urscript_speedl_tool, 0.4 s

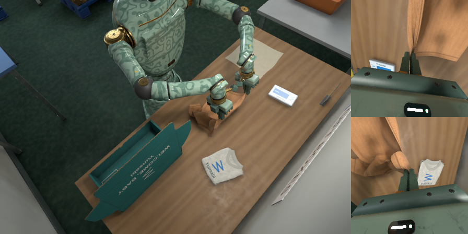R 135 959 520, 16 97 -17, 69 -23 -68, 3. L 290 1023 698, 16 97 -17, -69 23 69, 4. Base. Camera 1128, -8 87 48, 100 9 0

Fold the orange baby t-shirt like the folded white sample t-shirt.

speedl(in_tool([0.025, 0.037, 0.058, -0.19, -0.01, 0.00]), a=5) # right
rq_move(255) # right
speedl(in_tool([-0.027, -0.018, 0.053, 0.18, 0.01, 0.01]), a=5) # left
rq_move(241) # left
set_base([0.000, 0.000, 0.000])
